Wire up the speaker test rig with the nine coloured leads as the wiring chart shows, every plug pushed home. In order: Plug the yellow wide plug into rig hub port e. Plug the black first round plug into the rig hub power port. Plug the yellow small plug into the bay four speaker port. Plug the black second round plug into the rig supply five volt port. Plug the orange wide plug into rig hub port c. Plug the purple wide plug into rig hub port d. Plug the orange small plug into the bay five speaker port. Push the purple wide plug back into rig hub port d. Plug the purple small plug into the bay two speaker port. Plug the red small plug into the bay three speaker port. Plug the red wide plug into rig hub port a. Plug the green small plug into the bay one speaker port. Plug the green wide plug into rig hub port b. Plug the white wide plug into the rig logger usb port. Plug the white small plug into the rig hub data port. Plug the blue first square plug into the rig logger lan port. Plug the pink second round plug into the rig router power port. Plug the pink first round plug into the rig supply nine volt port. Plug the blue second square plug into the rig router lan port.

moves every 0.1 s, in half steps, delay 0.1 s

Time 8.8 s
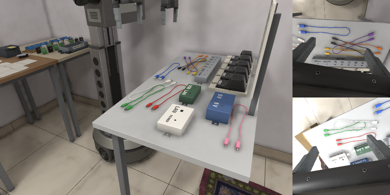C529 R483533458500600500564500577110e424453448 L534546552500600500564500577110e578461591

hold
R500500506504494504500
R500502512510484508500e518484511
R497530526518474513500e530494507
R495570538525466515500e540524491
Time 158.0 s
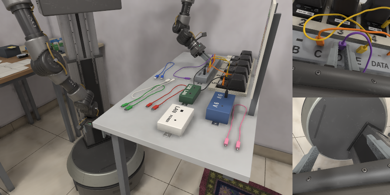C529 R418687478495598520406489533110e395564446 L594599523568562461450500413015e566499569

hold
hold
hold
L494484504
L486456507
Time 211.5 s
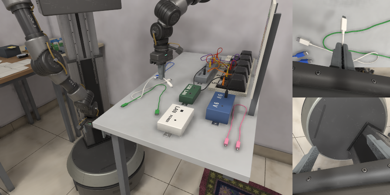C529 R418687478495598520406489533110e395564446 L515594462500600500427500431003e563501490

L489500484500540500500
L489498482500540500500
L489500482500540500500
L489500482500540500500
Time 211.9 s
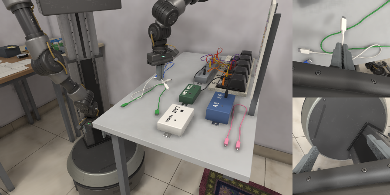C529 R418687478495598520406489533110e395564447 L513594459500600500411500454003e561500486

L489502482500540502500
L489502482500540500500
L487502482500540500500
L485502479498540500500
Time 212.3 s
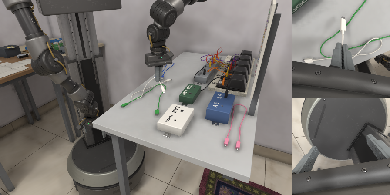C529 R418687478495598520406489533110e395564447 L511595456500600500403500477003e559500483

L485502479500540500500
L485504477500540500500
L485504477500540500500
L485504477500540500500
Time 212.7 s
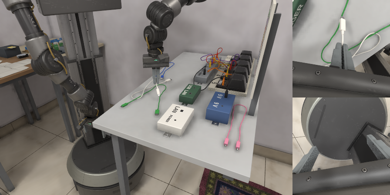C529 R418687478495598520406489533110e395564447 L508596451500600501400500504003e556500478

L483506477500540500500e481496473
L481508475500540500500e479496471
L479510473498540500500e477498471
L475512467498540502500
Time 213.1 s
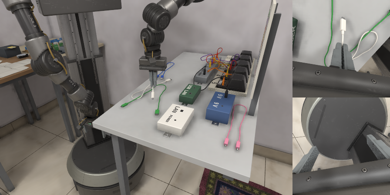C529 R418687478495598520406489533110e395564446 L505597447500600501405500531003e552499473

L471518463500538500500
L467530459500532500500e459528471
L465542459500522500500
L477550473
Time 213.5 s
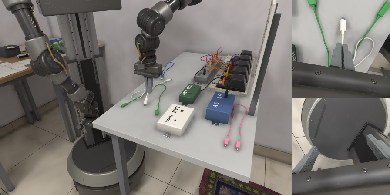C529 R418687478495598520406489533110e395564446 L499603438500600501416499554003e544503466

L488548488
L498534500
L500514502
hold
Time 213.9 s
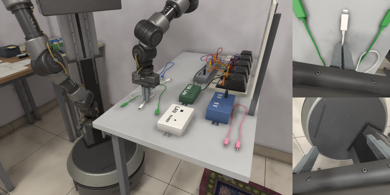C529 R418687478495598520406489533110e395564446 L497610437500600500416499555003e541508465

hold
hold
hold
hold
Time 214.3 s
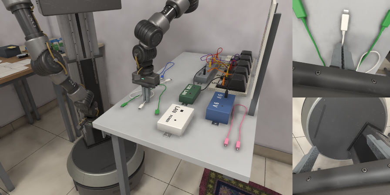C529 R418687478495598520406489533110e395564446 L497610437500600500416500555003e541508465

L500500500500500500510
hold
hold
hold
L502494502
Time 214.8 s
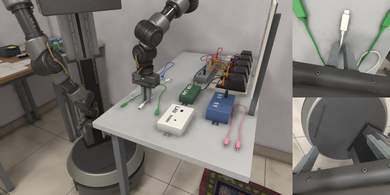C529 R418687478495598520406489533110e395564446 L497610437500600500416500555013e541508465

L510468504500498500500
L520438507502490502500
L522418513506472508500
L519414521509456514500
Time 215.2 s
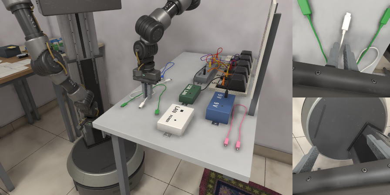C529 R418687478495598520406489533110e395564446 L499604437499600500415499553013e543504466

L511426522509446518500
L501444522509442518511
L491458520509440518500
L485468515509440518500
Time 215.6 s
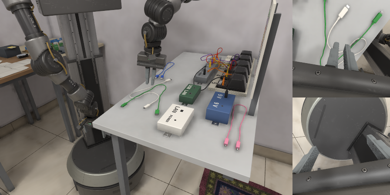C529 R418687478495598520406489533110e395564446 L501588442486599504402486517014e555497476

L480478511507442518500
L478484511505442518500
L476488509505442518500
L474492505505444518500
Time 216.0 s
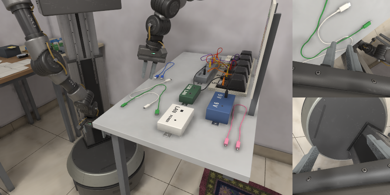C529 R418687478495598520406489533110e395564446 L497584444473596500406474477024e560500484

L470496503505444520500e517520539
L468498501505444522500
L468500499507444524500
L468502497507444524500
